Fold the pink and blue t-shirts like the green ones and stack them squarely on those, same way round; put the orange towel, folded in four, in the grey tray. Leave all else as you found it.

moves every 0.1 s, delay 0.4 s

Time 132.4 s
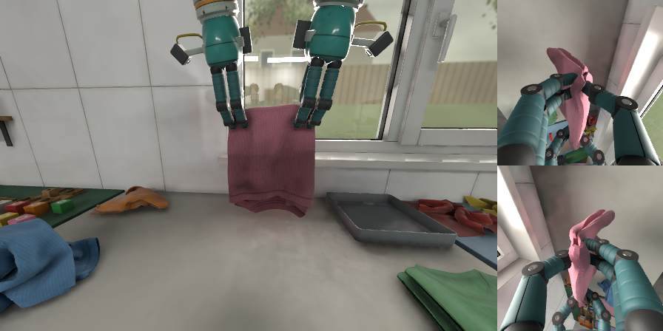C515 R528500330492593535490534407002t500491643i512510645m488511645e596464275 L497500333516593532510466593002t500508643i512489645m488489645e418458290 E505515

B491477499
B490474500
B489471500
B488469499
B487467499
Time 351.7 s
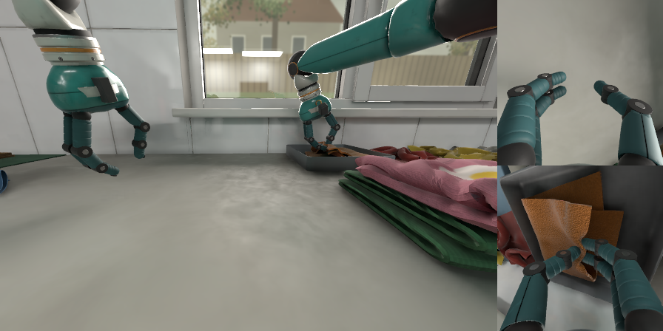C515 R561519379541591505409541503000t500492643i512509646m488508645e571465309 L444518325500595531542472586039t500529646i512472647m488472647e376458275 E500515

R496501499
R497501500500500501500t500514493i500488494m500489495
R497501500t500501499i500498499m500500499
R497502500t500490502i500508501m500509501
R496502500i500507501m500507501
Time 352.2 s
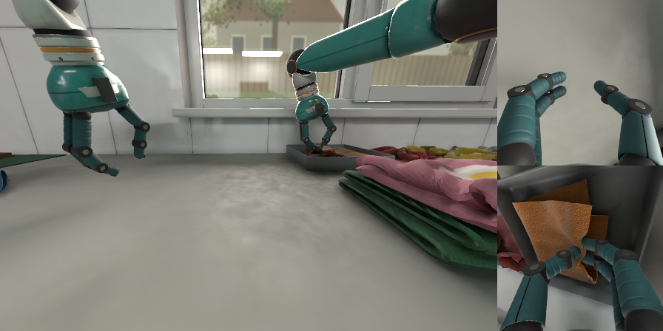C515 R558520377537593505407537502000t500492643i512509646m488508645e572466309 L444518325500595531542472586039t500529646i512472647m488472647e376458275 E500515

Rt500485502i500512500m500512501
R498500500t500494501i500505500m500505501
R499499500t500493500i500507500m500507500
R499498500m500505500
R500496500t500495500i500506500m500506500
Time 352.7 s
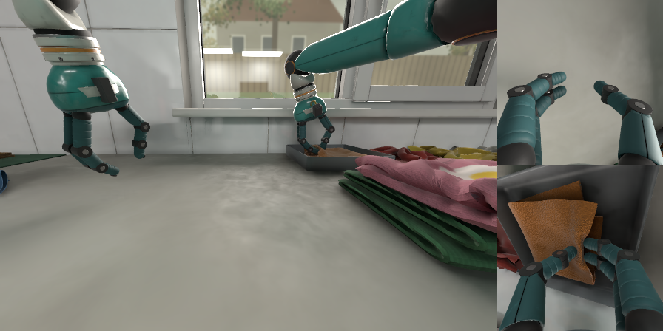C515 R556520377536593505407536502018t500481645i512517646m488517646e571466309 L444518325500595531542472586039t500529646i512472647m488472647e376458275 E500515

R500494500
R500492500500500501500i500502500
R500490499501500502500t500498500i500502500m500502500
R501484498502500504500
R501478497503499506500t500498500i500502500m500502500
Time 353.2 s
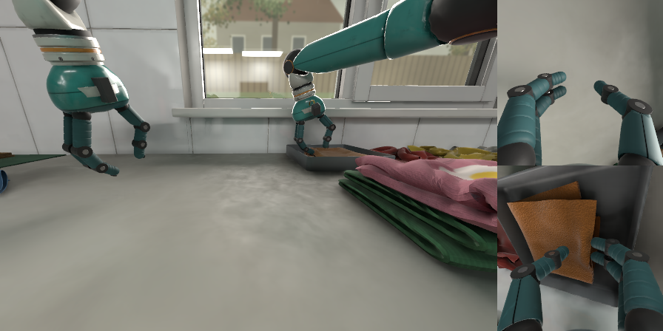C515 R555519377536593505407536502035t500473645i512525646m488525646e570465309 L444518325500595531542472586039t500529646i512472647m488472647e376458275 E500515

R503472496504499508500
R505470493504499509500t500498500i500502500m500502500
R508469490504499508500i500502500e531484488
R510471487505499508500t500498500i500503500m500502500
R512472486505499508500t500498500i500502500m500502500
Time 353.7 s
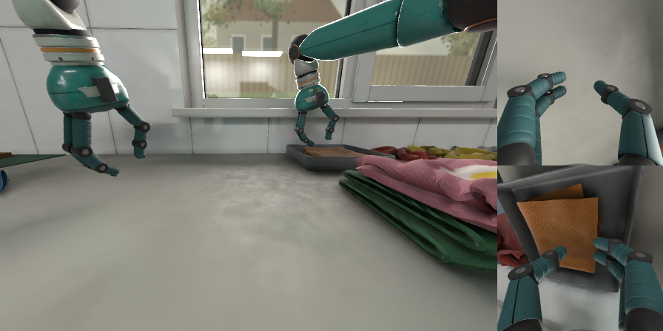C515 R556509376528596509404527503040t500471645i512528646m488528647e578461308 L444518325500595531542472586039t500529646i512472647m488472647e376458275 E500515

R513474485504499507500t500497500i500502500m500503500
R512472486505498507500t500498500m500502500
R512473486505498507500t500498500i500502500m500502500
R512476487504499507500
R510479489504499506500i500502500
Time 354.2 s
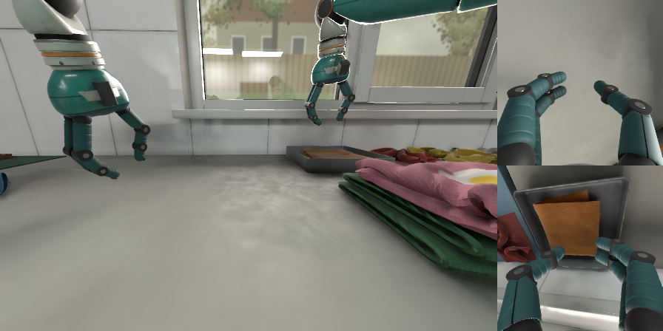C515 R560496370514597518401514503045t500469645i512530646m488530647e595455300 L444519325500595531542472586039t500529646i512472647m488472647e376459275 E500515

R506485492503499504500t500499500m500501500
R503491495501500503500
R501496498
hold
hold
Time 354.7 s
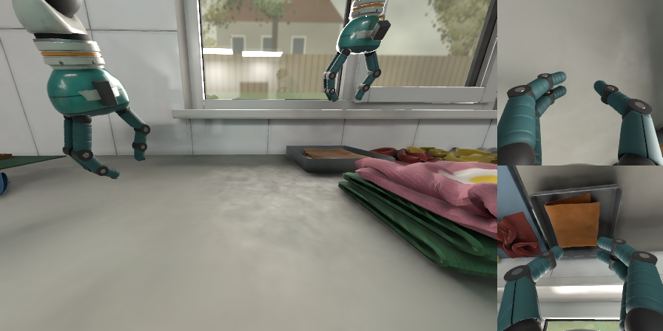C515 R566482363502596528400502501049t500466645i512533646m488532647e607452292 L444519325500595531542472586039t500529646i512472647m488472647e376459275 E500515

hold
R500498500 L500498500
R500492500501500500500 L500492500e499503500
R500484500e498495501 L500485500e500499500
R500477499e496491502 L500479500501500500500e501490499
R500473499e494486503 L500473501e501485498
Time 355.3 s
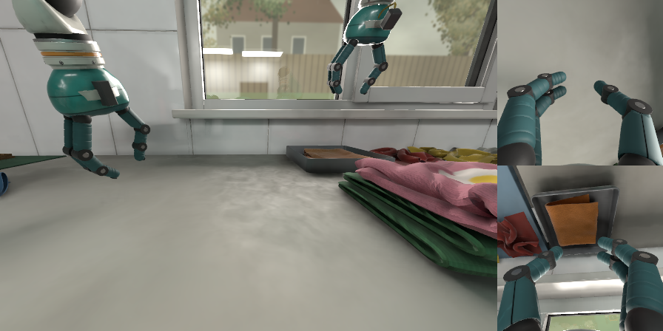C515 R566481363500596527400500501050t500466645i512533646m488533647e608452292 L444518325500595531542472586039t500529646i512472647m488472647e377459275 E500515

R501474500500500500500e494486501 L500474500e501485498
R500476500501500500500e495485500 L500477500e501484498
R500482499e497486498 L500482500e501486498
R500481499e496483498 L500481500501500501500e502484497
R500476500e495478497 L500477500e502480496
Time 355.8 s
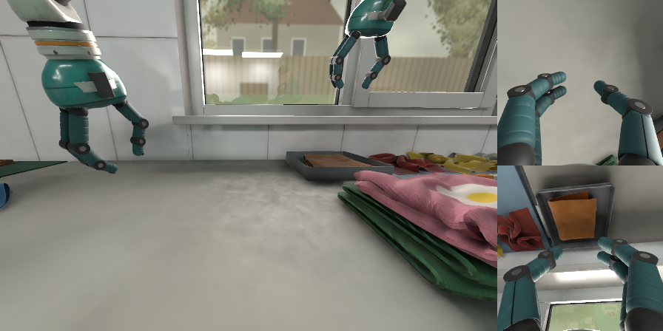C515 R566477362500596528400500501050t500466645i512533646m488533647e605454292 L444515324500595532542471586039t500529646i512472647m488472647e377461274 E500515

R500478500501500500500e495479496 L500478500e502480495
R500479499e494480495 L500479500e502481494
R499477500e493477494 L500478500e503479493
R500478500e491476493 L500478499e503479492
R500480500e489478493 L500480499e504480491
